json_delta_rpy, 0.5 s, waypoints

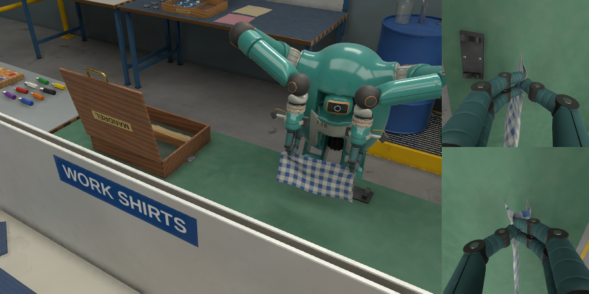R 487 -89 191, 11 0 -99, -99 5 -11, 0, tips 0 -5 144, 12 5 144, -12 5 146. L 494 119 190, 11 0 -99, 99 -5 11, 0, tips 0 15 143, 12 5 143, -12 4 145. Base. Camera 1637 168 983, -76 -34 -56, -40 92 -2

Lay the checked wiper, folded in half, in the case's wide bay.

{"right": {"position": {"x": -56.7, "y": -37.2, "z": 29.4}, "rotation": {"roll": -0.6, "pitch": -1.5, "yaw": 3.1}, "thumb": {"thumb_x": 0.0, "thumb_y": 24.4, "thumb_z": -15.7}, "index": {"index_x": 0.0, "index_y": -15.7, "index_z": -8.8}, "middle": {"middle_x": 0.0, "middle_y": -22.2, "middle_z": -12.2}}, "left": {"position": {"x": -67.7, "y": -38.1, "z": 28.8}, "rotation": {"roll": -0.4, "pitch": -1.2, "yaw": 2.9}, "thumb": {"thumb_x": 0.0, "thumb_y": -21.0, "thumb_z": -10.5}, "index": {"index_x": 0.0, "index_y": 13.0, "index_z": -8.6}, "middle": {"middle_x": 0.0, "middle_y": 16.9, "middle_z": -10.1}}, "base": {"forward": 0.0, "left": -0.1, "turn_left": 0.0}}
